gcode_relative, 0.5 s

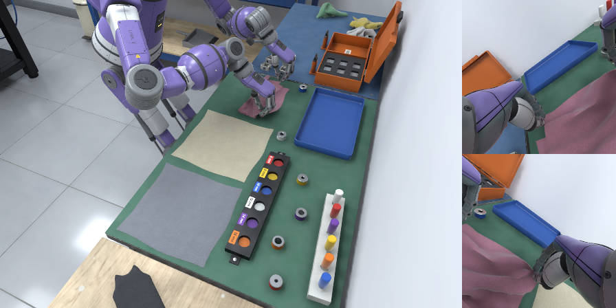R 490 -124 55, 4 0 -100, 100 0 4, 0, tips 16 42 122, 21 56 125, 4 56 124, -12 52 122. L 494 78 54, 3 0 -100, -100 0 -3, 0, tips 15 -43 124, 21 -54 125, 4 -51 125, -13 -51 122. Base. Camera 723 -944 731, -27 63 -73, 92 39 0

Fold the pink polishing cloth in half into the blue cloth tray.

T1 G91 G1 X0.0 Y0.0 Z0.0 A0.0 B0.0 C0.0 S0.5
T2 G91 G1 X-2.2 Y-2.1 Z-4.5 A0.5 B0.2 C0.0 S10.1
T2 M100 (thumb) -0.9 12.1 1.0
T2 M100 (index) 0.2 -9.1 1.0
T2 M100 (middle) -0.1 -9.0 0.8
T2 M100 (ring) 0.0 -9.1 0.0
